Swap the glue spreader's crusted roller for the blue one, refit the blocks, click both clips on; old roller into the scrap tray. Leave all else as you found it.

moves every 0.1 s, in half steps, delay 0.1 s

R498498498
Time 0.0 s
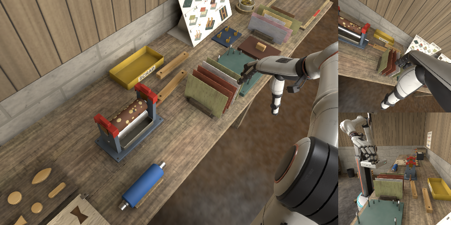C555 R590670387500600499446501584136t521485675i530648677m506649678r482650673l460647646e559583277

hold
Re498506498
R498496498e498512498
Re498518498
Re499522496
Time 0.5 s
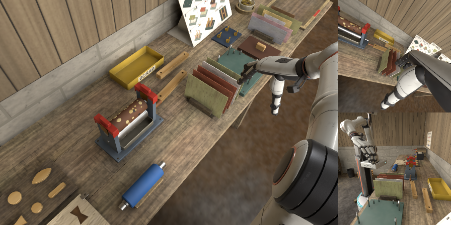C555 R590669387500600499446501584136t521485675i530648677m506649678r482650673l460647646e559585276

Re499528496
Re499532496
Re498534498
Re498536498
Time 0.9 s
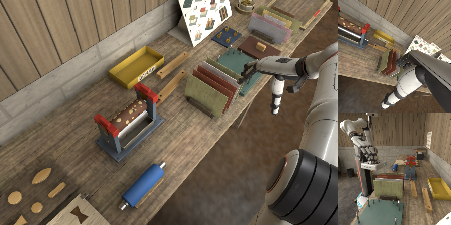C555 R590669387500600499446500584136t521485675i530648677m506649678r482650673l460647646e558591275

Re498538498
Re498538498
Re498538498
Re500538500
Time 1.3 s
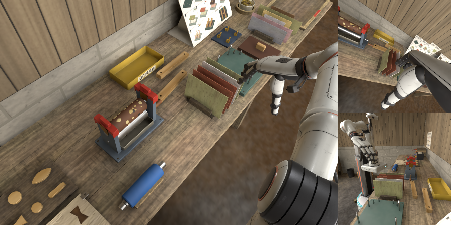C555 R590669387500600499446501584136t521485675i530648677m506649678r482650673l460647646e558600275

Re500540500
Re500542500
Re500538502
Re502532502
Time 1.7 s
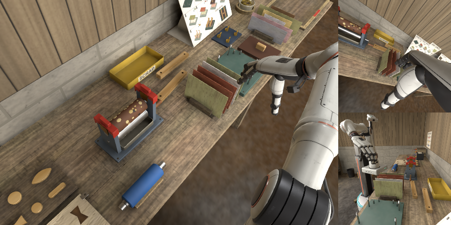C555 R590669387500600499446500584136t521485675i530648677m506649678r482650673l460647646e558608274

R498500498e502524502
Re500518502
hold
hold
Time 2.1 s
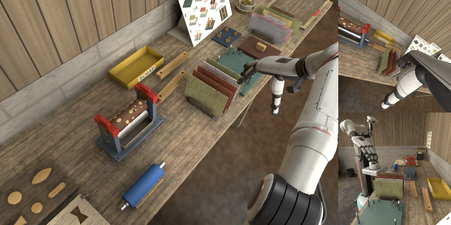C555 R590669387500600499446500584136t521485675i530648677m506649678r482650673l460647646e558612275

hold
hold
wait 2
B499496505
B498489513
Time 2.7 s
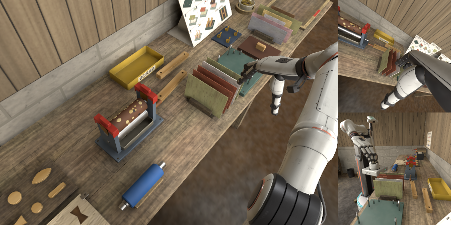C555 R590669387500600499446501584136t521484675i530648677m506649678r482650673l460647646e558612275

B496480523
B495471533
B493463543
B492456552
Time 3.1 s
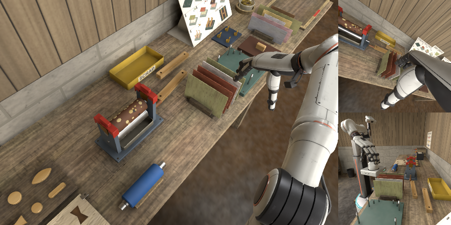C555 R586669394500600499439500579136t521484675i530648677m506649678r482650673l460647646e565612281

B492450559
B492444566
B491441570
B490437574
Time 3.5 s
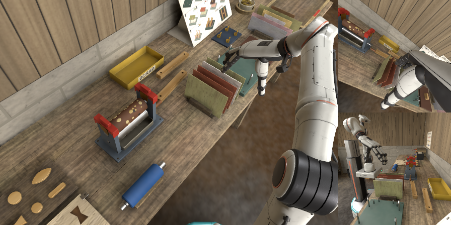C555 R576669409500600499425500566136t521484675i530648677m506649678r482650673l460647646e577612294

B490435577
B491433579
B491434578
B491434578
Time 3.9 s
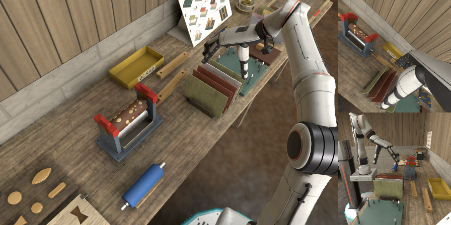C555 R560669424500600499412501547136t521484675i530648677m506649678r482650673l460647646e588612313

B491437575
B491441569
B491446564
B492451558
